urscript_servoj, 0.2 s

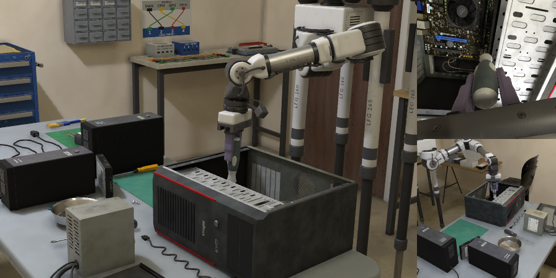R joints -66 109 100 103 75 73 -143, 739 134 230, 7 -1 -100, 94 33 7, 31. Torso joints 676. Base. Camera 1837 1256 731, -64 -71 -28, -75 67 1
servoj([-1.1564, 1.9002, 1.7466, 1.7966, 1.3153, 1.2707, -2.4950])
rq_move(183)
set_torso([0.676])
set_base([0.000, 0.000, 0.0000])

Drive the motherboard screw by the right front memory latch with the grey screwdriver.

servoj([-1.1682, 1.8586, 1.7210, 1.8070, 1.3553, 1.2974, -1.9464])
rq_move(205)
set_base([0.000, 0.000, 0.0001])
